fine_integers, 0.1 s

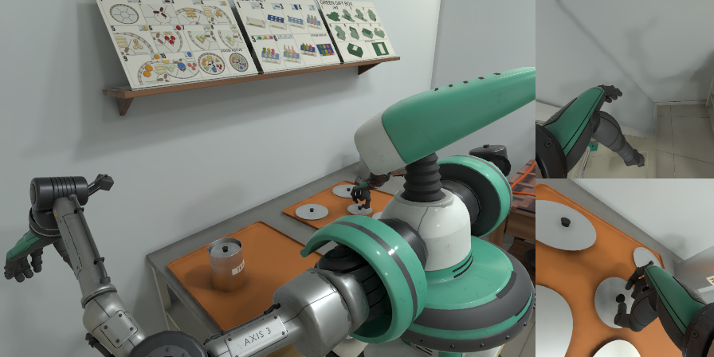R 504 -482 27, 3 -1 -100, 95 -31 3, 15, tips 17 25 107, 18 68 108, 6 43 74, -10 40 66, -21 39 60. L 470 575 292, 1 0 -100, -85 -53 -1, 96, tips 15 21 118, 21 -114 119, 4 -115 120, -12 -115 117, -28 -112 97. Base. Camera -188 558 664, 73 -58 -37, -64 -76 -7
50438,-48216,2661,25216,18333,347,1529,1702,2541,10674,1761,6835,10788,580,4306,7366,-953,3998,6580,-2101,3950,5969,46956,57513,29243,-27417,15244,-62,9600,1484,2117,11845,2078,-11407,11935,388,-11530,11990,-1233,-11513,11688,-2781,-11198,9681,0,0,0

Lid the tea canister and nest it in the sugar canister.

50452,-48214,1728,25223,18330,359,1534,1699,2549,10673,1766,6908,10794,578,4286,7295,-956,3989,6576,-2082,3952,5979,46962,57534,29232,-27418,15243,-59,9584,1489,2124,11843,2084,-11403,11939,394,-11529,12043,-1227,-11510,11692,-2778,-11274,9638,-1,11,0
